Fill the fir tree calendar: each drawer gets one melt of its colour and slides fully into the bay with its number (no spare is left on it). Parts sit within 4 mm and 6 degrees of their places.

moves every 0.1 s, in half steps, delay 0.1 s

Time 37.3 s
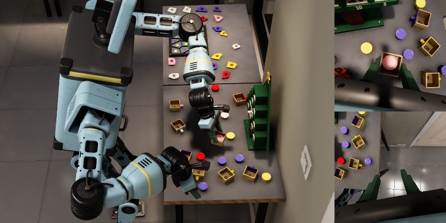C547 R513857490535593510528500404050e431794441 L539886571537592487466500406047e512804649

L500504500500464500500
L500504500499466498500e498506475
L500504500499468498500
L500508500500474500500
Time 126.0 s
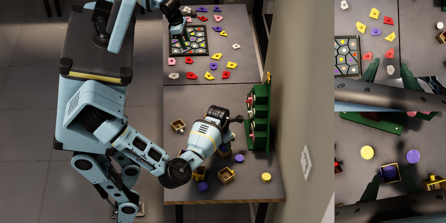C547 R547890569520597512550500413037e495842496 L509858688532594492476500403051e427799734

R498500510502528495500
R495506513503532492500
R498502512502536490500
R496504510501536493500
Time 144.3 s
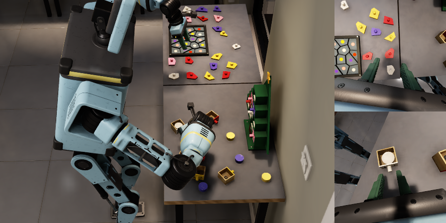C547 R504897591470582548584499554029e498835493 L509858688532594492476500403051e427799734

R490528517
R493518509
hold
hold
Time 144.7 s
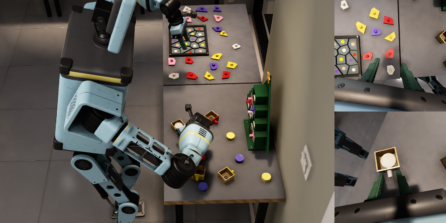C547 R503901594470582548584499555029e498837495 L509858688532594492476500403051e427799734

R500500500500500500478
hold
hold
hold
hold
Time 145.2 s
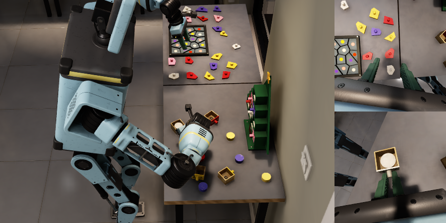C547 R503901594470582548584499555010e498837495 L509858688532594492476500403051e427799734

hold
R500500500500500500497
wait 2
R500478500e507484495
R500456500e511472491
R504440500500502500500
R506438504500506500500
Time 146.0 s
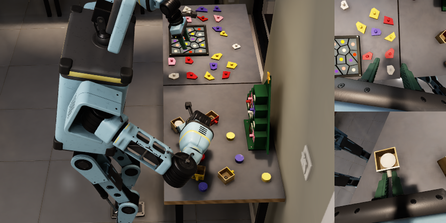C547 R503895594470582548584499555010e500832494 L509858688532594492476500403051e427799734

R515452505502512499500
R522470506500518500500
R531482507501524502500
R535484507500530500500
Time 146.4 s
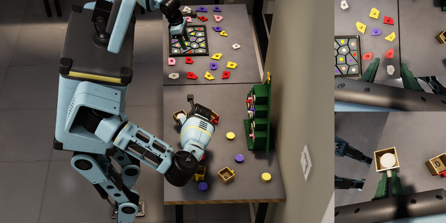C547 R506886595475582551589499545010e500829492 L509858688532594492476500403051e427799734

R535486507500532500500
R535486507500530500500
R535488507500528500500
R533488506502528499500
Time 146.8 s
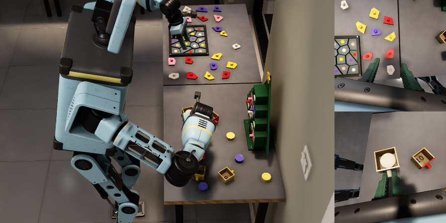C547 R514883596487582556597499523010e500828491 L509858688532594492476500403051e427799734

R531488507502528499500e504490498
R530488505500526500500e505490502
R528490504500524500500
R526492504500524500500
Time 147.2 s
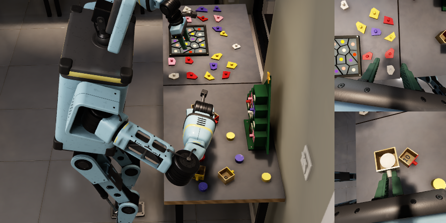C547 R521880597499582558600499503010e501827491 L509858688532594492476500403051e427799734

R523494503500524500500
R523494503500524500500
R520496502500522500500
R519496503499522498500
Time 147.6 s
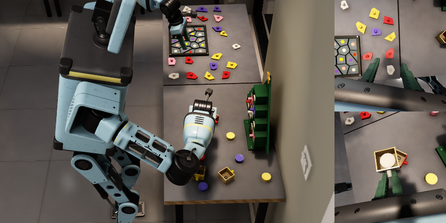C547 R526879598509581557599499485010e501828492 L509858688532594492476500403051e427799734

R516498502499520498500
R516498502500520500500
R515498500500520500500
R513500501500520500500
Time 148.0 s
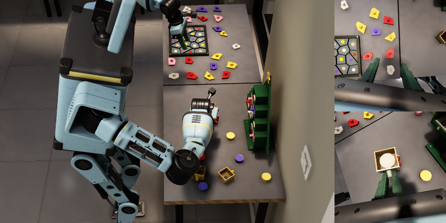C547 R530878599518581555595499470010e501829494 L509858688532594492476500403051e427799734

R513500501500520500500
R513500501500520500500
R511500500500520500500
R511500500500520500500
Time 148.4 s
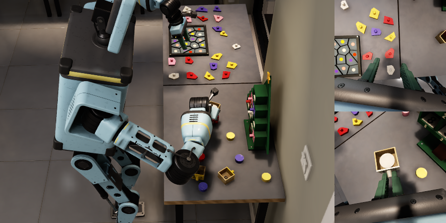C547 R533878599526581552590499456010e501831495 L509858688532594492476500403051e427799734

R513500501500520500500
R513500501500520500500
R511500500500518500500
R511500500500518500500
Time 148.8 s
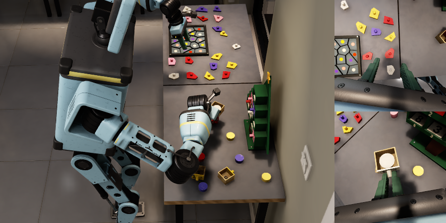C547 R535878599534581547582499443010e501833497 L509858688532594492476500403051e427799734

R513500499500518500500
R513500499500520500500e505502511
R511500500500520500500
R511500500499518498500
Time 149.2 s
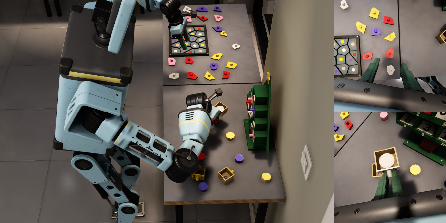C547 R538878599540581542573500431010e501834500 L509858688532594492476500403051e427799734

R513500499499518498500
R513500499500520500500
R511500500500520500500
R511500500500518500500
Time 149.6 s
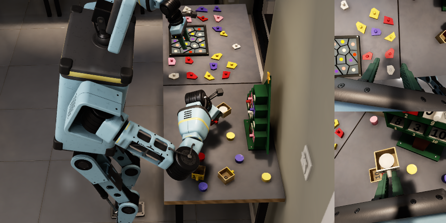C547 R541878599546581536562499422010e501836503 L509858688532594492476500403051e427799734

R511500500500520500500
R511500500500520500500
R513500499500520500500
R513500499500520500500
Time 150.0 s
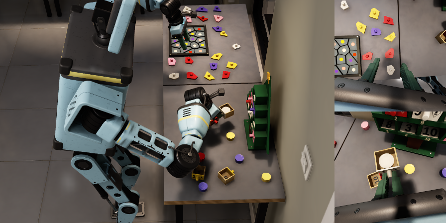C547 R543878599551581529550500413010e501838507 L509858688532594492476500403051e427799734

R511500500500520500500
R512500497500522500500
R513500499500522500500
R513500499499522498500
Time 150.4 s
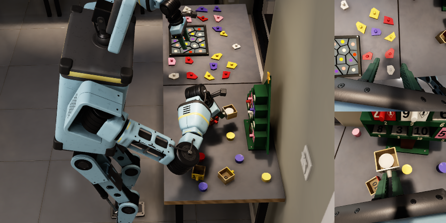C547 R546878599554581521535500406010e502839512 L509858688532594492476500403051e427799734

R513500499499524498500
R513500499500524500500e504498524
R513500499500524500500
R514498498500522500500
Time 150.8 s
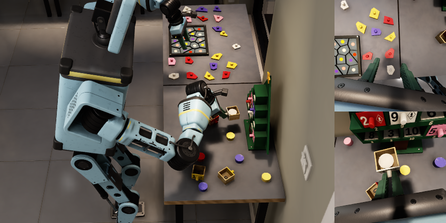C547 R549878598557581511518500402010e502839517 L509858688532594492476500403051e427799734

R519500499500518500500
R528500499500516500500
R533500501500510500500
R532500500
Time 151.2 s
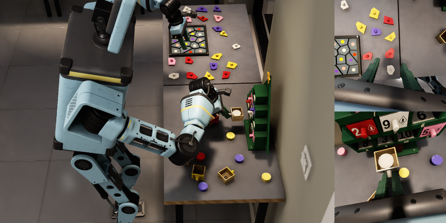C547 R554878598558581503505500400010e503839522 L509858688532594492476500403051e427799734

R520500500
hold
hold
hold
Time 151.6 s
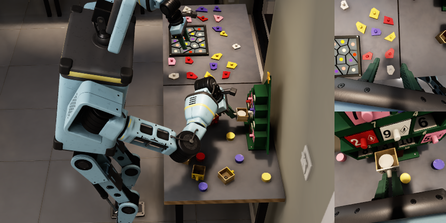C547 R557878598558581503504500400009e503839523 L509858688532594492476500403051e427799734

R500498500501500493500
R500498500502500488500
R500500500501500487500
R500498500502500488500
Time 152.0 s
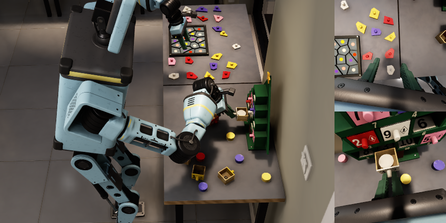C547 R557878598563578503504501400009e502840522 L509858688532594492476500403051e427799734

hold
hold
hold
R506502500
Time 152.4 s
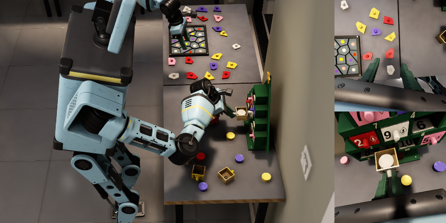C547 R557877599565576504504501400009e502840521 L509858688532594492476500403051e427799734

R511502500
R513502499
R511500500
R511500500
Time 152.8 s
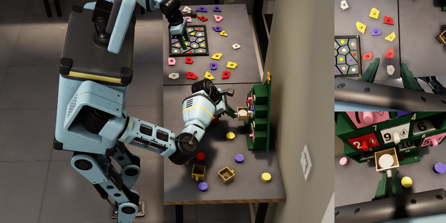C547 R560878598565576504504501400009e502840522 L509858688532594492476500403051e427799734

R509500501
R505500502
hold
hold
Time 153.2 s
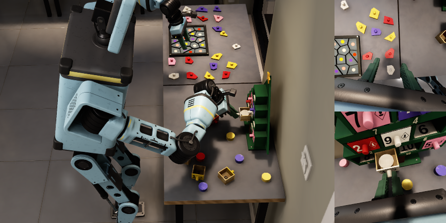C547 R561878599565576504504501400009e502839522 L509858688532594492476500403051e427799734

hold
R517500499502502499500e505490502
R532500500
R541498500
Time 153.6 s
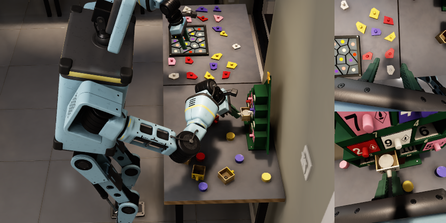C547 R565878599566575504503502400009e503838523 L509858688532594492476500403051e427799734

R541498500
R532498500
R522500500
hold
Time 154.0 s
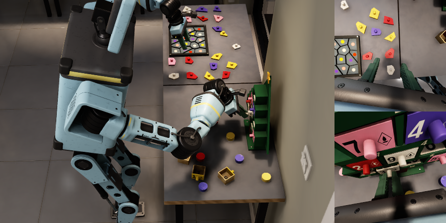C547 R572878599566575504503502400009e504836526 L509858688532594492476500403051e427799734

R504500498499500498514
hold
R500500500500500500500
hold
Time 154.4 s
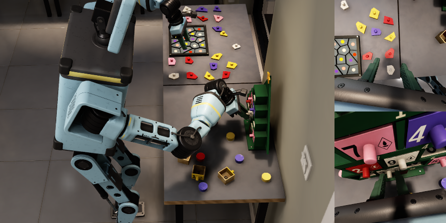C547 R572878598566575504503502400023e504836526 L509858688532594492476500403051e427799734

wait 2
R476492499
R450486495500498504527
R437496479499494513500e497504460
R432510461498492522500e494504444
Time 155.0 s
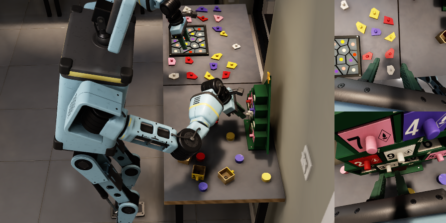C547 R565876598564577505505502400036e504837521 L509858688532594492476500403051e427799734

R428524446497490529500e488508436
R426530436497488534500e484510431
R424530432496486536500e482508432
R423532430494486537500e479506435
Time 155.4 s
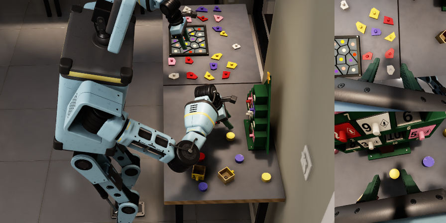C547 R549881585545589507512502401050e500839506 L509858688532594492476500403051e427799734

R424530432493486535500e477504440
R424530432493486535500e476502443
R423530430491486536500
R427526433490488534500
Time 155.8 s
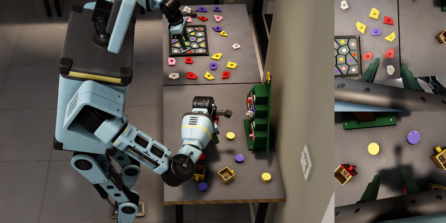C547 R533888571520598506523501403050e495840493 L509858688532594492476500403051e427799734

R441520447492490527500
R461514464495494519500
R482508482498498512500
R493504494
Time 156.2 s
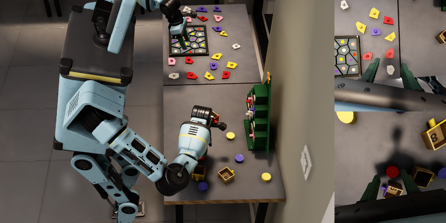C547 R522892561502600502529501404050e492840487 L509858688532594492476500403051e427799734

R500502500498500501500
R500500500
hold
hold
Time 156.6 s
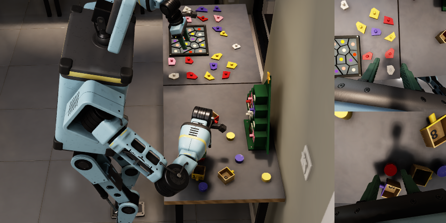C547 R521892560502600501529500404050e492840488 L509858688532594492476500403051e427799734

hold
R500518500
R502538499500498500500
R500542500
R500532500
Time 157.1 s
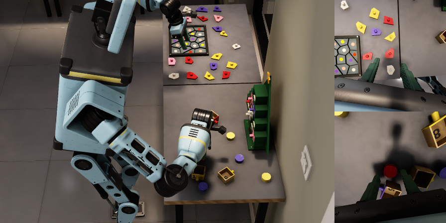C547 R522897560501600501529500404050e490842488 L509858688532594492476500403051e427799734

R500518500
R499506498
hold
R500500500
